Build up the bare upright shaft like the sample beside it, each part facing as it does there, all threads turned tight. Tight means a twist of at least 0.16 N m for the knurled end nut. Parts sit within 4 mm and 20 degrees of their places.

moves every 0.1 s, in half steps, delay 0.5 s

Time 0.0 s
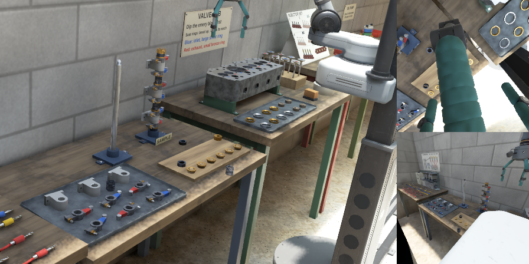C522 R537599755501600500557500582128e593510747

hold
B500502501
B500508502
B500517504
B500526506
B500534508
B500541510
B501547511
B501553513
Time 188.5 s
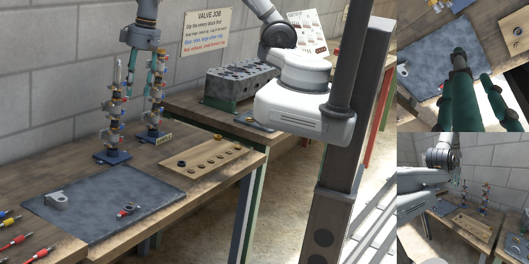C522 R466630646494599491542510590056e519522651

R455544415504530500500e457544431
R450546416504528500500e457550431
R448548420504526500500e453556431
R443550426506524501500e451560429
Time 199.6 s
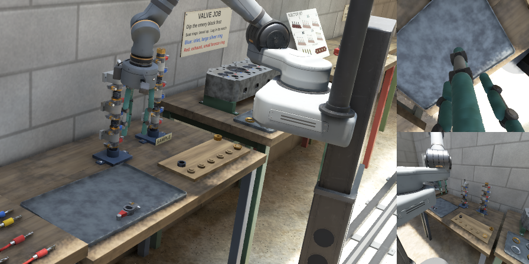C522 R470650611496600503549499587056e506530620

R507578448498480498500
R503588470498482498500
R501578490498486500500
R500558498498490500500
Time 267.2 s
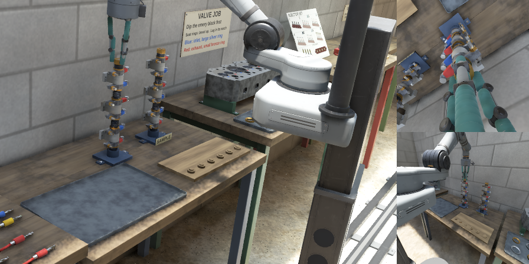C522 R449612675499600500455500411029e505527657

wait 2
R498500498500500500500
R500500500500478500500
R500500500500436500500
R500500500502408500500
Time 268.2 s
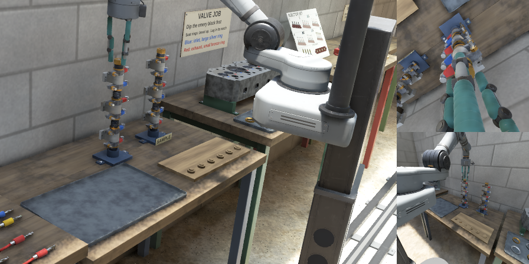C522 R450612675499600500461500408040e505527658

R500500500502398498500
R500500500502398498500
R500500498500398500500
R500500500500398500500
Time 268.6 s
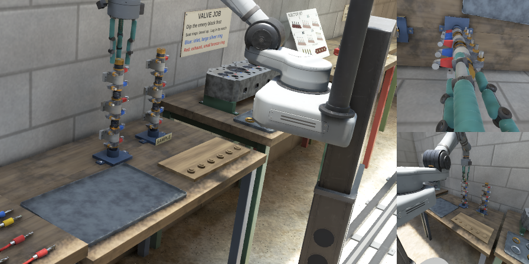C522 R450612675499600500532500405040e506527658

R500500502502398500500e503508506
R500500500502398500500
R502500500500398500500
R500500500500398500500
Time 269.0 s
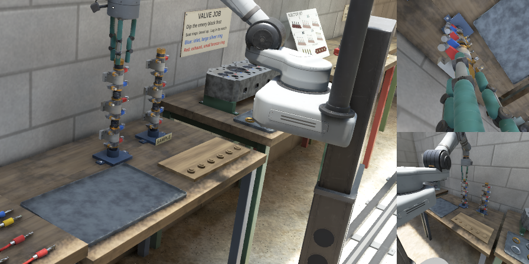C522 R449612675499600501589501455040e506528658

R498500500502398500500
R500500500502400500500
R500500500502400500500
R500500500502398498500
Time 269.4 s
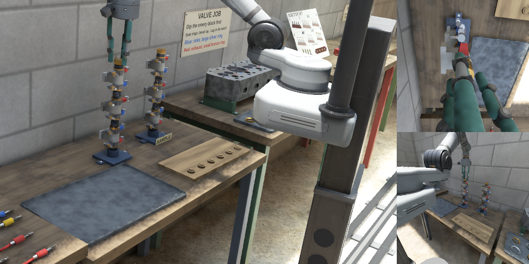C522 R450612675499600500595501530040e506529659

R500500500502398498500
R500502500502398500500
R500500500502398500500
R502500500502398500500
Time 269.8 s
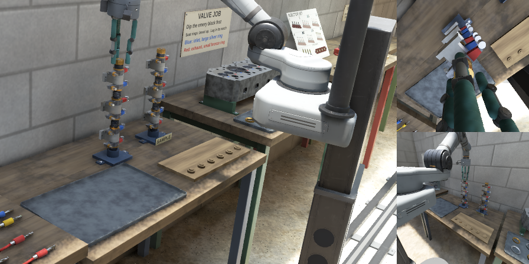C522 R450612675499600500547501588040e507529659

R500500500500398498500
R500500500502398498500
R500500500502398500500
R500500498500410500500
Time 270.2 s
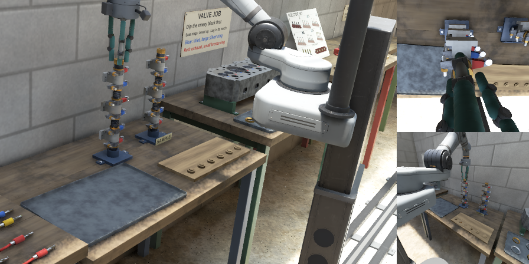C522 R449612675499600500472500596040e507529659

R500500500500430500500
R500502500502456500500
R500500500502482500500
hold
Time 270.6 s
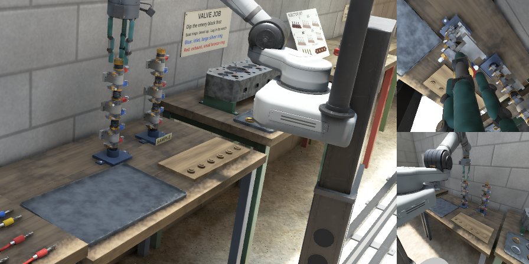C522 R449612675499600500413499549040e506530659

hold
R500500502500500500481
hold
hold
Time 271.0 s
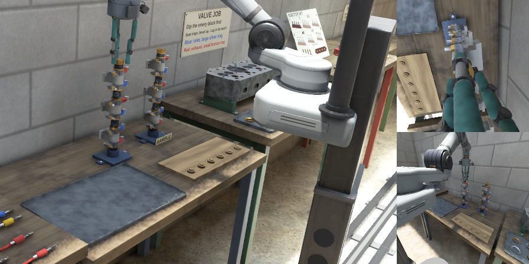C522 R450612675499600500400499496040e507529659

hold
R502500502
hold
hold
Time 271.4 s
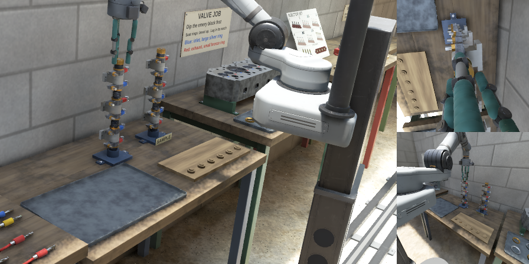C522 R449612675499600500400499496040e507529659

hold
R502500502500524500500e499508506
R502500502498564500500
R502500502498592500500
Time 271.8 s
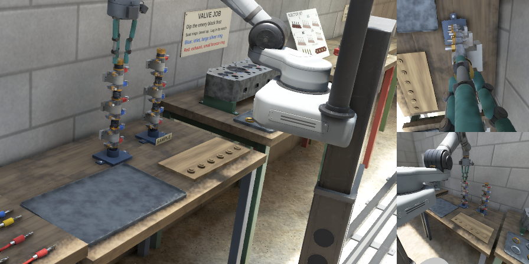C522 R449612675499600500400499496029e507529659

R502500502498602500500
R502500502498604500500
R502500502498604500500
R502500502496602500500
